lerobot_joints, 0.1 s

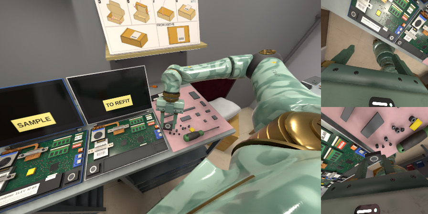R joints 101 66 -104 121 -97 90 -112, 355 -237 73, -30 30 -91, -71 -70 0, 41. L joints 136 61 -102 117 158 -125 100, 401 283 272, 0 0 -100, 0 -100 0, 110. Torso joints 291. Base. Head -36 46. Camera 150 -47 477, 56 -41 -72, -59 -81 0
{"right_j1.pos": 101.2, "right_j2.pos": 65.9, "right_j3.pos": -103.7, "right_j4.pos": 120.7, "right_j5.pos": -96.8, "right_j6.pos": 90.5, "right_j7.pos": -112.0, "right_grip.pos": 37, "left_j1.pos": 135.7, "left_j2.pos": 61.4, "left_j3.pos": -102.1, "left_j4.pos": 117.1, "left_j5.pos": 158.0, "left_j6.pos": -124.5, "left_j7.pos": 99.6, "left_grip.pos": 100, "t1.pos": 290.9, "forward.pos": 0.0, "left.pos": 0.0, "turn_left.pos": 0.0, "pan.pos": -35.9, "tilt.pos": 46.0}

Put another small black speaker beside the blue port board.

{"right_j1.pos": 100.8, "right_j2.pos": 55.6, "right_j3.pos": -104.4, "right_j4.pos": 123.0, "right_j5.pos": -98.8, "right_j6.pos": 93.3, "right_j7.pos": -119.6, "right_grip.pos": 28, "left_j1.pos": 135.6, "left_j2.pos": 61.5, "left_j3.pos": -102.1, "left_j4.pos": 117.1, "left_j5.pos": 158.0, "left_j6.pos": -124.5, "left_j7.pos": 99.6, "left_grip.pos": 100, "t1.pos": 290.9, "forward.pos": 0.0, "left.pos": 0.0, "turn_left.pos": 0.0, "pan.pos": -35.8, "tilt.pos": 46.0}
